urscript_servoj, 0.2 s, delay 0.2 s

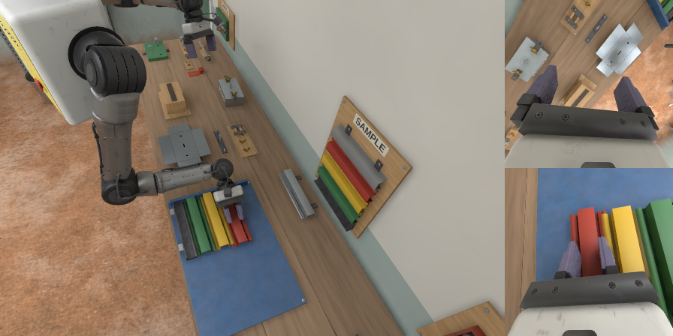R joints -20 -6 23 108 -52 -87 -89, 185 -471 39, -30 -76 -58, -93 36 1, 31. L joints 73 32 -76 112 -94 78 -3, 455 32 341, -5 -39 -92, -98 -15 11, 94. Torso joints 545. Base. Camera -141 -842 920, 46 43 -77, 73 -68 5
servoj([-0.3444, -0.0964, 0.3977, 1.8796, -0.9117, -1.5211, -1.5612]) # right
rq_move(171) # right
servoj([1.2688, 0.5535, -1.3325, 1.9471, -1.6447, 1.3578, -0.0594]) # left
rq_move(0) # left
set_torso([0.545])
set_base([0.000, 0.000, 0.0000])

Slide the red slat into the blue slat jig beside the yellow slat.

servoj([-0.3390, -0.1186, 0.3759, 1.8840, -0.9350, -1.5319, -1.5498]) # right
rq_move(255) # right
servoj([1.2691, 0.5554, -1.3321, 1.9471, -1.6440, 1.3583, -0.0612]) # left
set_base([0.000, 0.000, 0.0001])
